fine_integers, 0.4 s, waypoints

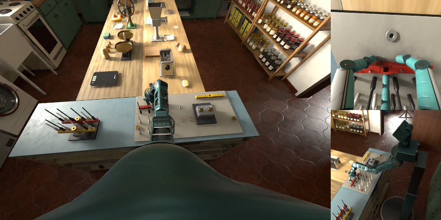R 618 32 26, 0 -1 -100, -48 -88 0, 55, tips 0 -36 153, 31 18 153, -31 18 152. Base. Camera 99 -7 775, 53 -5 -85, -10 -100 0
61811,3151,2616,30404,-7760,94,5498,0,-3585,15264,3099,1789,15275,-3095,1787,15208,0,0,0

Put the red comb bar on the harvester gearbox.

61788,3150,2616,30402,-7759,94,2665,0,-2336,15118,1873,1088,15081,-1993,1176,15097,-9,0,1
